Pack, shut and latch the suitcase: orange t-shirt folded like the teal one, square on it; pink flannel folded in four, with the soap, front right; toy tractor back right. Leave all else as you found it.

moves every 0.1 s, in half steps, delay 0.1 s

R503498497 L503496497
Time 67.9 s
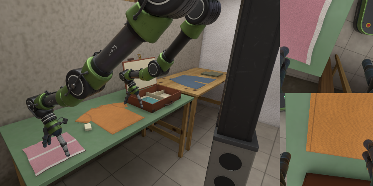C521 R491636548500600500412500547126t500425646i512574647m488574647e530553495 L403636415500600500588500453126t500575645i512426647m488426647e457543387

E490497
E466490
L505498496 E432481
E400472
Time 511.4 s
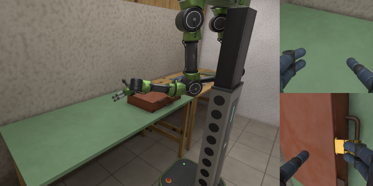C521 R571635613458582539560557444062t500460645i512539647m488539647e684570564 L466610520429559538549502587074t500546646i512455647m488455647e582580495

R500514500
R500514500
R501514499
R500514500
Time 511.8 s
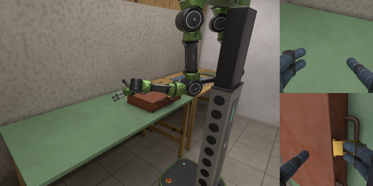C521 R571638613458582539560557444062t500460645i512539647m488538647e683571564 L466610520429559538549502587074t500546646i512455647m488455647e582580495

R500514500
R499514501
R498512504
R496510504m500501499
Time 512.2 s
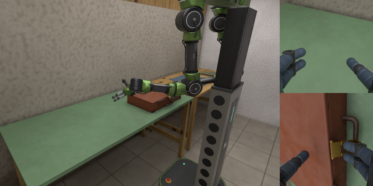C521 R571640613458582539560557444062t500460645i512539647m488538647e682571564 L466610520429559538549502587074t500546646i512455647m488455647e582580495

R494510505
R494510505
R497508506
R497506503m500500501
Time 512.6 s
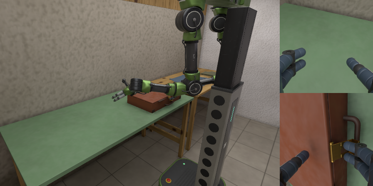C521 R570642614458582539560557444062t500460645i512539647m488539646e681572564 L466610520429559538549502587074t500546646i512455647m488455647e582580495

hold
hold
R500500500
hold
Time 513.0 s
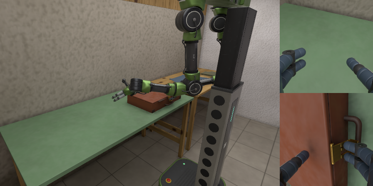C521 R570643615458582539560557444062t500460645i512539647m488539647e680572564 L466610520429559538549502587074t500546646i512455647m488455647e582580495

hold
hold
hold
R500500500
R499502501m500499499
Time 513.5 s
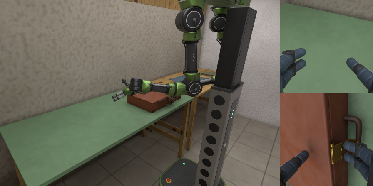C521 R569643615458582539560557444062t500460645i512539647m488539647e680572564 L466610520429559538549502587074t500546646i512455647m488455647e582580495

R497502503
R497502503
R497502503
hold
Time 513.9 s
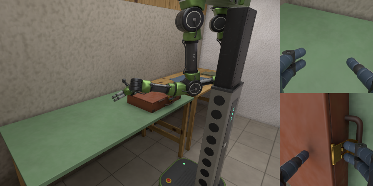C521 R569643615458582539560557444062t500460645i512539647m488539646e679573563 L466610520429559538549502587074t500546646i512455647m488455647e582580495

R497502503
Rm500500501
R497500503
R498500504
